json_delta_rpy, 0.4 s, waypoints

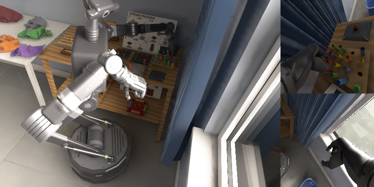R 207 -336 1128, 0 0 -100, 100 9 0, 23, tips 15 20 125, 15 73 125, 7 44 74, -10 40 66, -22 39 59. L 590 394 831, 0 0 -100, -39 92 0, 2, tips 15 -34 125, 16 -58 126, 6 -43 74, -10 -40 66, -21 -39 59. Base. Camera 105 -950 1757, 14 70 -70, 99 -12 8

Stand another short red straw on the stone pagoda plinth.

{"right": {"position": {"x": 0.1, "y": 0.1, "z": 0.0}, "rotation": {"roll": 0.1, "pitch": 0.0, "yaw": 0.0}, "thumb": {"thumb_x": -0.1, "thumb_y": 0.0, "thumb_z": 0.0}, "index": {"index_x": -0.1, "index_y": 0.4, "index_z": -0.1}, "middle": {"middle_x": 0.0, "middle_y": 0.0, "middle_z": 0.1}, "ring": {"ring_x": -0.1, "ring_y": -0.1, "ring_z": 0.0}, "little": {"little_x": 0.3, "little_y": 0.0, "little_z": 0.0}}, "left": {"position": {"x": -2.3, "y": 0.1, "z": 26.9}, "grip": 0.00, "thumb": {"thumb_x": 1.1, "thumb_y": -8.6, "thumb_z": -2.5}, "index": {"index_x": 0.9, "index_y": 7.1, "index_z": -2.5}, "middle": {"middle_x": 0.0, "middle_y": -0.2, "middle_z": -5.2}, "ring": {"ring_x": 0.0, "ring_y": 0.0, "ring_z": -5.2}, "little": {"little_x": 1.0, "little_y": 0.0, "little_z": -3.4}}}
